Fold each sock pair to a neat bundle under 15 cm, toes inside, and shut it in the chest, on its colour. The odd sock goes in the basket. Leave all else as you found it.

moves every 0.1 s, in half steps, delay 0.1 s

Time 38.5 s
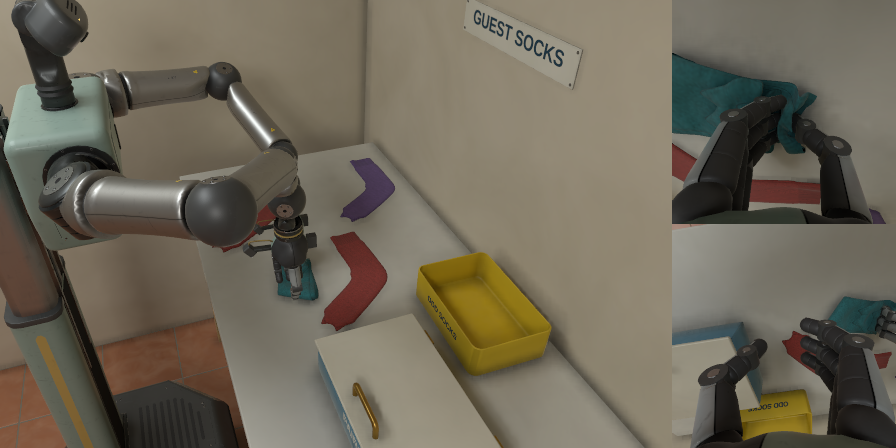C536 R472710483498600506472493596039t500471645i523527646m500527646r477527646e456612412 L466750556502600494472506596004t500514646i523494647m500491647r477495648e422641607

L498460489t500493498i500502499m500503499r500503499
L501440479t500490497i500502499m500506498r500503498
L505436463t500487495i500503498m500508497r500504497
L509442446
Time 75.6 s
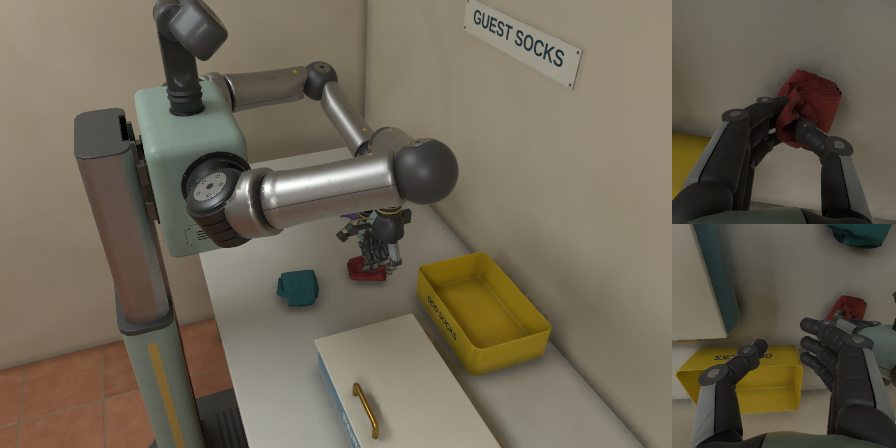C536 R524710502498600505461494592038t500471645i523527647m500527646r477527646e529608431 L520744541503600495461506592004t500513645i523495645m500491648r477496646e486639601

L500498494t500517500i500484500
L500498494t500513500e505498491
L503500492t500510500i500495500e507494488
L506500485t500507500e509498482
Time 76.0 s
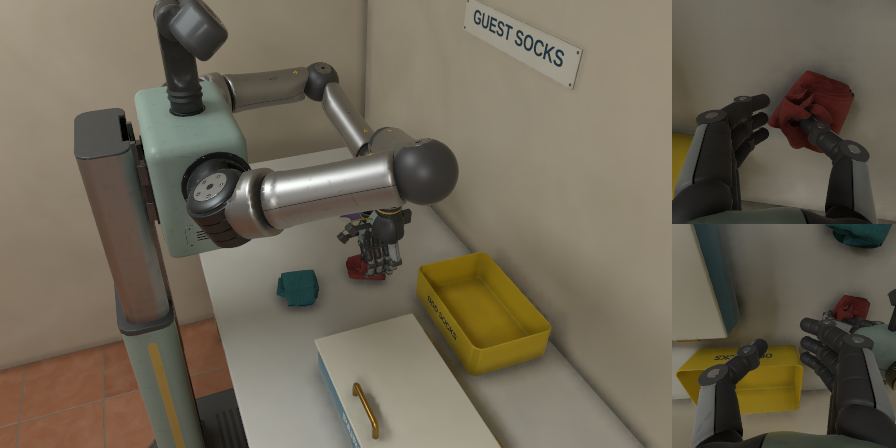C536 R524710502498600505461494592038t500471645i523527647m500527646r477527646e529608431 L521744539503600495461506592039t500530645i523474646m500473647r477474647e486639600

L509498476t500504500
L510498467t500501500
L511498464t500499500
L513496464t500498500
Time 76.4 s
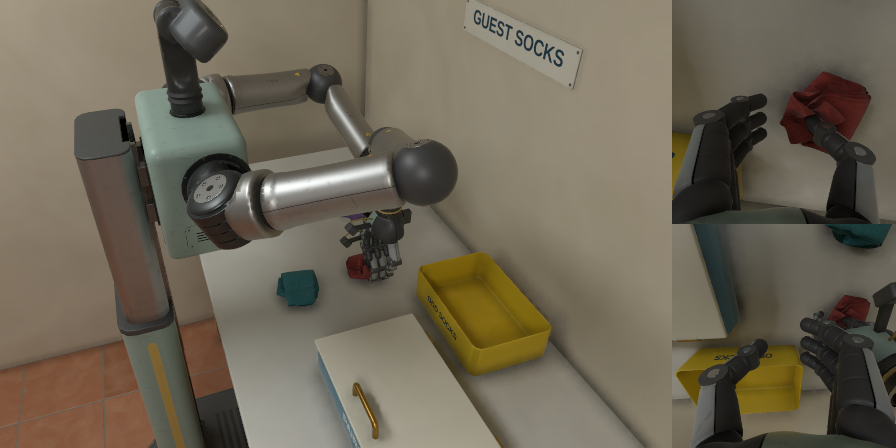C536 R524710502498600505461494592038t500471645i523527647m500527646r477527646e529608431 L523744534503600495461506592046t500536645i523472646m500472647r477472647e489639595

L512492466t500495500
L507474475t500495500
L504458484
R501498496500498500500 L500450494
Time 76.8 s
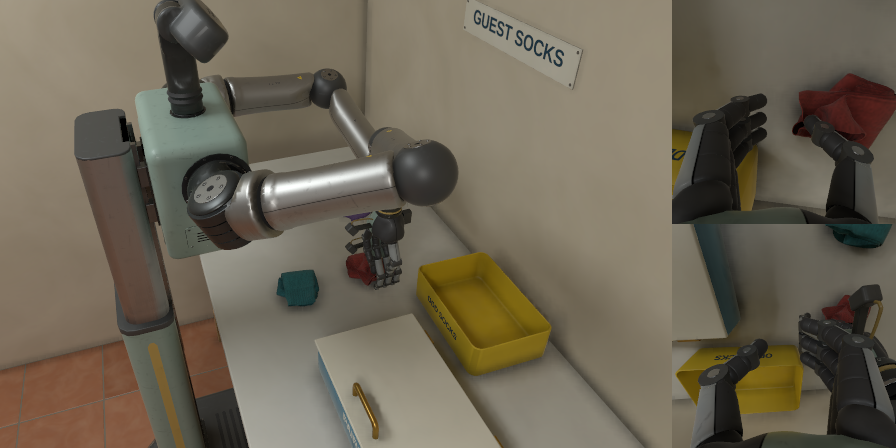C536 R524710502498600505461494592038t500471645i523527647m500527646r477527646e529608431 L526740527503600495461506592042t500532645i523472647m500472647r477472647e491637588

R507496492500496500500 L498452506
R510496489500496500500 L496454533500504500500t500499500
R511496487 L496458563500510500500e479462546
R514496484498496499500 L495472588500512500500
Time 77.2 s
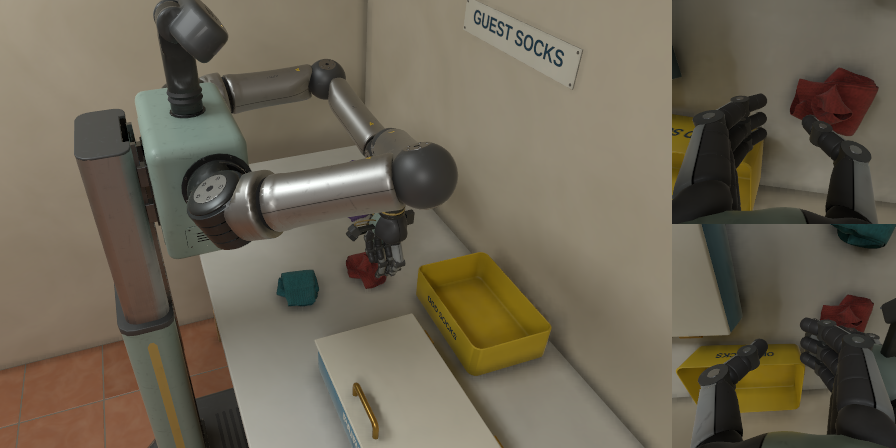C536 R526710500498600506459494591038t500471645i523527647m500527646r477527646e529608429 L526731529503600495462506592041t500530645i523472647m500472647r477472647e490633591

R520494482498494499500 L493488604502514501500
R523494479498494499500 L493500611502516501500
R524494475498492499500 L494502609502516501500
R525494473499492497500 L495502607502516501500
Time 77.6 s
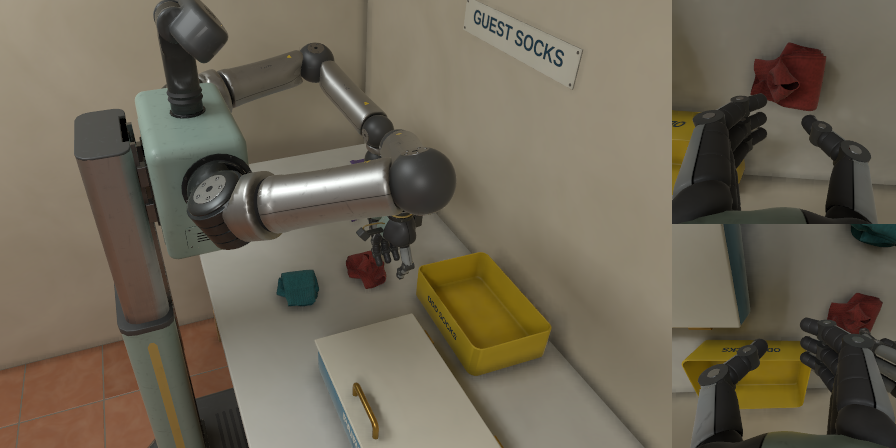C536 R530709496498600505456495590038t500471645i523527647m500527646r477527646e528609425 L525728550502600495472505596041t500530645i523472647m500472647r477472647e482628606

R527494472499492497500 L495500607502516501500e456486554
R528494470498492499500 L495500607502514501500
R528492470498492499500e492492486 L495500607503514499500
R528492470498492499500e493492489 L495502605503516499500
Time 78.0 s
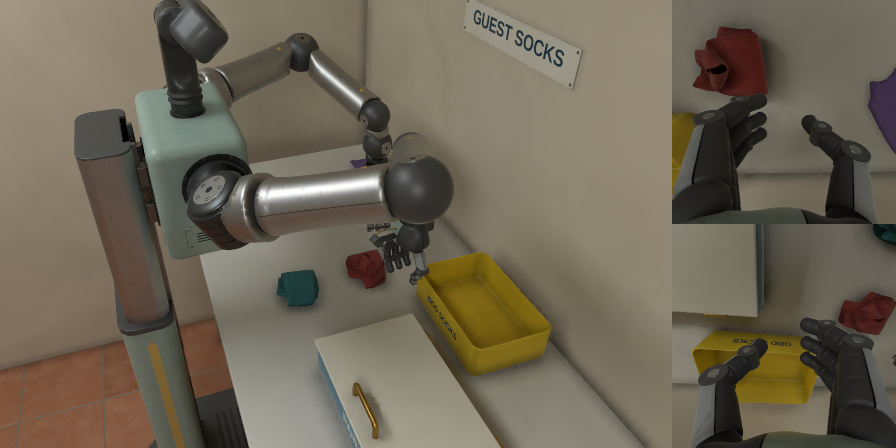C536 R537708490498600504450496587038t500471645i523527647m500527646r477527646e526609420 L524728573501600496483504599041t500530645i523472647m500472647r477472647e472626619

R530492471499492497500 L495502607502516501500
R530494471497492497500 L495500607502514501500
R530494471496492499500 L495500607503514499500
R528494470498492499500 L495500607503516499500
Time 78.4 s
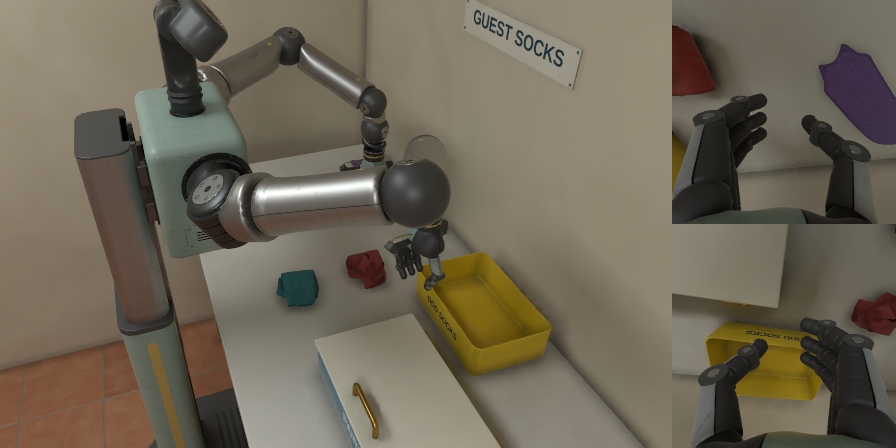C536 R544707484499600502445497583038t500471645i523527647m500527646r477527646e524608416 L523729596500600497494503600041t500530645i523472647m500472647r477472647e463625627

R526494471498494499500 L495500607502516501500e474496518
R524494475499494497500 L495500607502516501500
R521494478499494497500 L495500605503516499500e482514515
R518496479498494499500 L495500607503516499500
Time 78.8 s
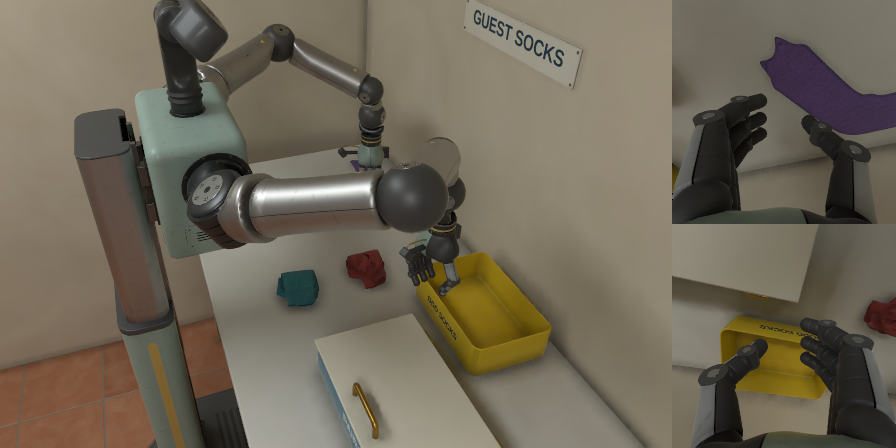C536 R550706478499600501441499580038t500471645i523527647m500527646r477527646e523608413 L523729619500600498506502600041t500530645i523472647m500472647r477472647e457624632

R515496482498494499500 L493502604502514501500
R514496486 L495500594503514499500
R510496489500498500500 L495500581503512499500e504518500
R506498489500498500500 L497500561503508499500e507520498
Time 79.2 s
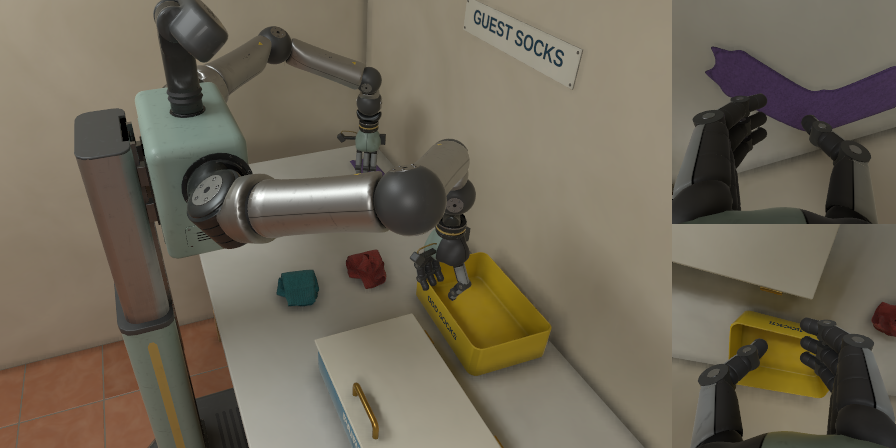C536 R554705474500600500437500578038t500471645i523527647m500527646r477527646e522608411 L521730644500600499519501598041t500530645i523472647m500472647r477472647e454628634

R506498489 L497500537500506500500
L498498516
hold
hold
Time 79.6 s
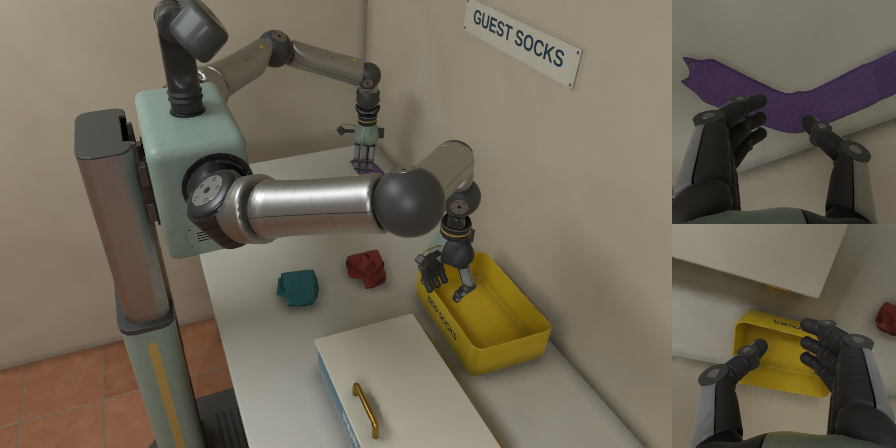C536 R556705473500600500437500578038t500471645i523527647m500527646r477527646e522608411 L521730652500600499522501597041t500530645i523472647m500472647r477472647e454629634

R498498499
hold
L499496497
hold
hold
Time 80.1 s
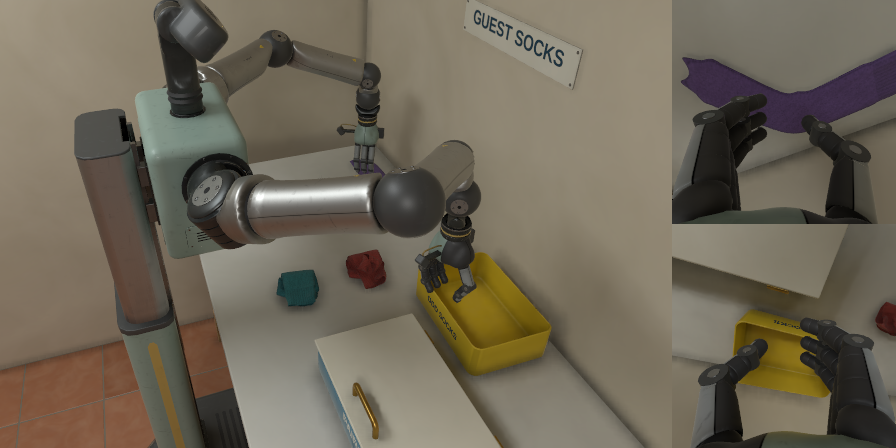C536 R556705473500600500437500578038t500471645i523527647m500527646r477527646e522608411 L521730651500600499522500597041t500530645i523472647m500472647r477472647e454629634

hold
B503501499
B512502496
B522503494
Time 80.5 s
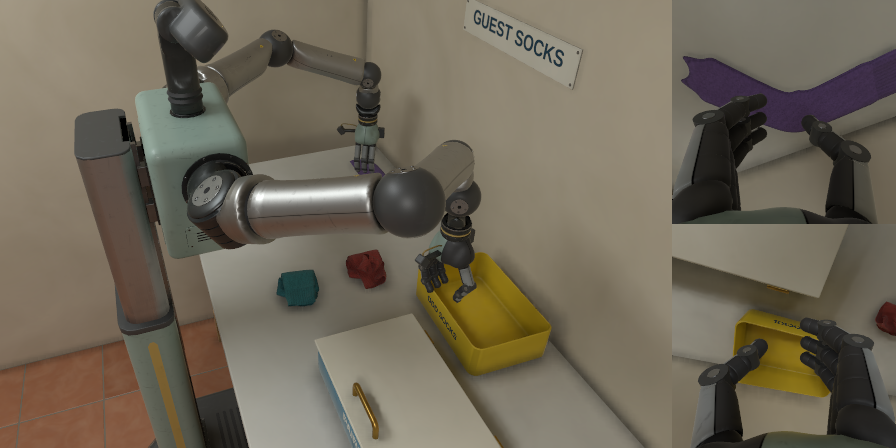C536 R556705472500600500437500578038t500471645i523527647m500527646r477527646e522608411 L522730651500600500522500597041t500530645i523472647m500472647r477472647e455629634

B527504493
B521503494
B510502497
R487492495501498498500
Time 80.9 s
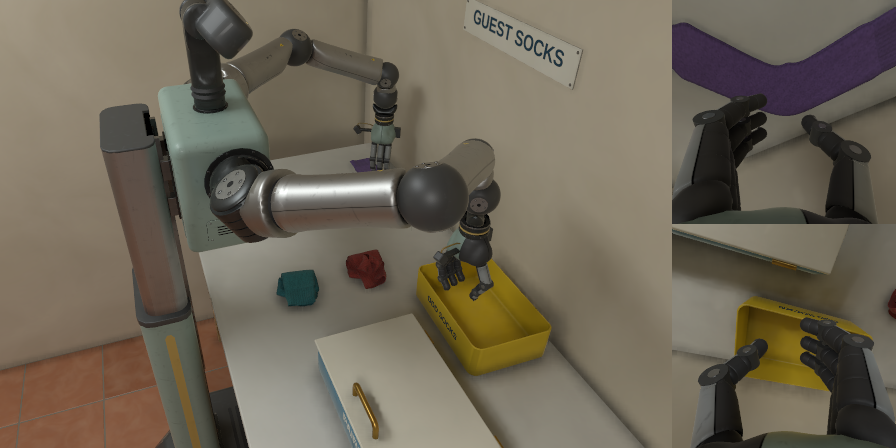C536 R566706475499600500439499579038t500471645i523527647m500527646r477527646e529608414 L535732655499600499524501597041t500530645i523472647m500472647r477472647e467629638

hold
R491494495501500498500
hold
hold
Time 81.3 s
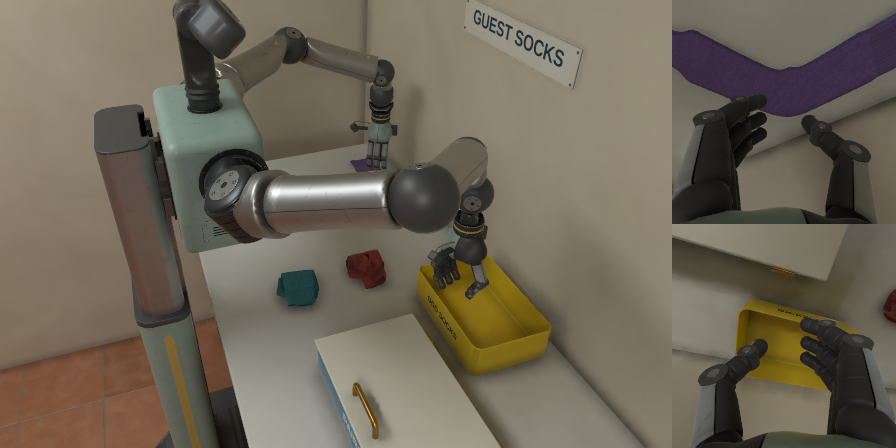C536 R563704474500600500438500578038t500471645i523527647m500527646r477527646e528608413 L532729654501600500524500597041t500530645i523472647m500472647r477472647e465629639

hold
hold
hold
hold
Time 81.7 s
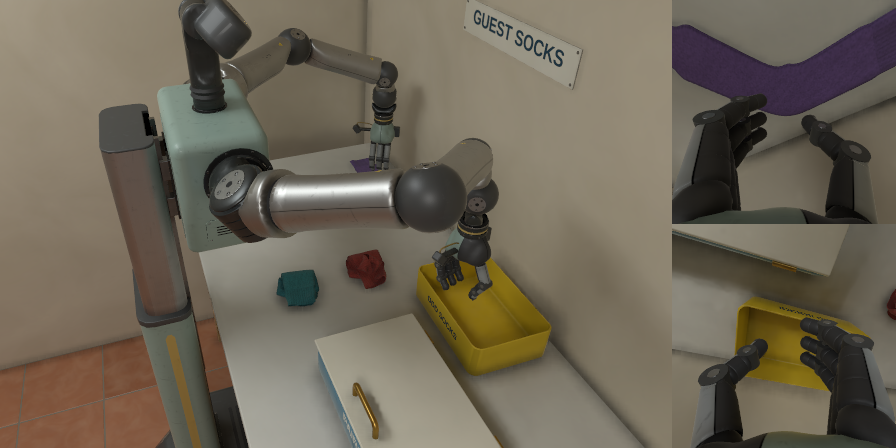C536 R564705475500600500438500578038t500471645i523527647m500527646r477527646e529608414 L533730654500600499524500597041t500530645i523472647m500472647r477472647e466629638

Re507494509 L499514497498500499500
L501532498497500501500
L499550497495500502500
L496560499493500502500
